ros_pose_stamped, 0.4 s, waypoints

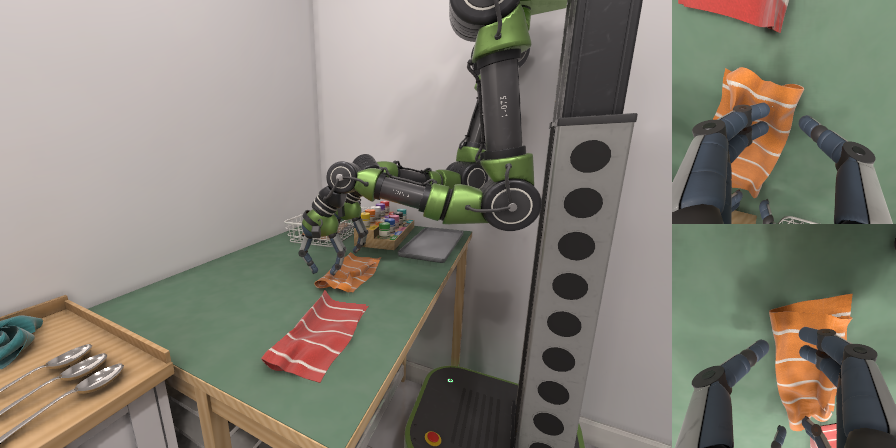R 427 121 828, -4 -1 -100, -99 -9 4, 33, tips 0 -25 145, 12 25 146, -12 24 147. L 407 294 827, -4 -1 -100, 93 35 -4, 32, tips 0 25 146, 12 -24 147, -12 -24 147. Base. Camera -1 914 1127, 49 -83 -25, -86 -50 -4
right_pose: {position: {x: 0.4267, y: 0.1206, z: 0.8277}, orientation: {x: 0.739, y: -0.673, z: -0.014, w: 0.017}}
right_gripper: {position: 0.0327}
right_thumb: {thumb_x: 0.0000, thumb_y: -0.0253, thumb_z: 0.1455}
right_index: {index_x: 0.0115, index_y: 0.0246, index_z: 0.1465}
right_middle: {middle_x: -0.0115, middle_y: 0.0244, middle_z: 0.1468}
left_pose: {position: {x: 0.4069, y: 0.2941, z: 0.8265}, orientation: {x: -0.568, y: -0.823, z: 0.016, w: 0.012}}
left_gripper: {position: 0.0324}
left_thumb: {thumb_x: 0.0000, thumb_y: 0.0253, thumb_z: 0.1459}
left_index: {index_x: 0.0115, index_y: -0.0240, index_z: 0.1470}
left_middle: {middle_x: -0.0115, middle_y: -0.0244, middle_z: 0.1468}
base: {forward: 0.0000, left: 0.0000, turn_left: 0.000}

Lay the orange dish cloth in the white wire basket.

right_pose: {position: {x: 0.4269, y: 0.1200, z: 0.7987}, orientation: {x: 0.737, y: -0.676, z: -0.018, w: 0.020}}
right_gripper: {position: 0.0328}
right_thumb: {thumb_x: 0.0000, thumb_y: -0.0253, thumb_z: 0.1454}
right_index: {index_x: 0.0115, index_y: 0.0249, index_z: 0.1464}
right_middle: {middle_x: -0.0115, middle_y: 0.0247, middle_z: 0.1468}
left_pose: {position: {x: 0.4078, y: 0.2926, z: 0.7978}, orientation: {x: -0.571, y: -0.821, z: 0.022, w: 0.013}}
left_gripper: {position: 0.0329}
left_thumb: {thumb_x: 0.0000, thumb_y: 0.0255, thumb_z: 0.1458}
left_index: {index_x: 0.0115, index_y: -0.0242, index_z: 0.1469}
left_middle: {middle_x: -0.0115, middle_y: -0.0249, middle_z: 0.1468}
base: {forward: 0.0000, left: 0.0001, turn_left: 0.000}
